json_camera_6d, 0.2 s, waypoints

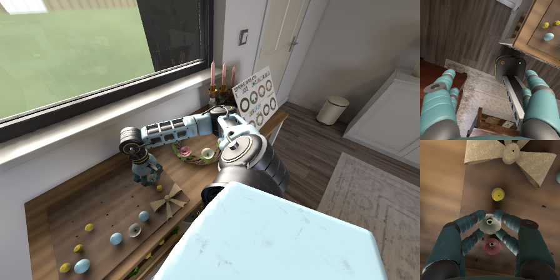R -243 158 603, 0 70 71, -49 62 -61, 12, tips 19 -14 130, 19 14 130, -19 17 130, -19 -18 130. L -390 386 37, 0 70 71, 39 -65 65, 112, tips 19 66 131, 19 -66 131, -19 -66 131, -19 66 131. Base. Head -67 45. Camera 581, 0 -70 -71
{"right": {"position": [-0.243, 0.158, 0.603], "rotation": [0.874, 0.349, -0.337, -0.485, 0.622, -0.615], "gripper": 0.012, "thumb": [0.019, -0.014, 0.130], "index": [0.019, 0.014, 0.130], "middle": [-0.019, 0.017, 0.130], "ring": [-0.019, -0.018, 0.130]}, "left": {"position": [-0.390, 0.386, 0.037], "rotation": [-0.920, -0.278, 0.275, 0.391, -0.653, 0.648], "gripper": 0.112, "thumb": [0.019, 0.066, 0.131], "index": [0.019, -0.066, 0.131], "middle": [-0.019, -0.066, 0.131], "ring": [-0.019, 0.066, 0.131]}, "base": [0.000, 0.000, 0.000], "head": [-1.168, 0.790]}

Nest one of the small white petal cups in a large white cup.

{"right": {"position": [-0.243, 0.125, 0.569], "rotation": [0.880, 0.342, -0.330, -0.475, 0.627, -0.618], "gripper": 0.000, "thumb": [0.019, -0.009, 0.129], "index": [0.019, 0.003, 0.127], "middle": [-0.019, 0.008, 0.127], "ring": [-0.019, -0.008, 0.127]}, "left": {"position": [-0.390, 0.386, 0.037], "rotation": [-0.921, -0.278, 0.274, 0.391, -0.653, 0.649], "gripper": 0.112, "thumb": [0.019, 0.066, 0.131], "index": [0.019, -0.066, 0.131], "middle": [-0.019, -0.066, 0.131], "ring": [-0.019, 0.066, 0.131]}, "base": [0.000, 0.000, 0.000], "head": [-1.165, 0.789]}
